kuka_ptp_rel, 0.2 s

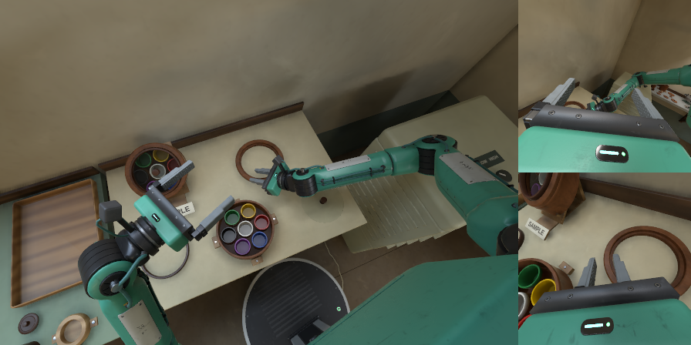R joints 44 40 -86 106 -2 -38 -114, 573 -69 71, 68 45 -58, 56 -83 0, 32. L joints 15 19 1 133 -92 72 -21, 468 109 443, 29 -96 -7, -95 -29 13, 110. Torso joints 787. Camera 279 116 871, 34 -23 -91, -50 -86 3

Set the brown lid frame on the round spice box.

R: PTP_REL {A1 0.00, A2 0.12, A3 0.01, A4 -0.38, A5 -0.01, A6 0.50, A7 0.03}
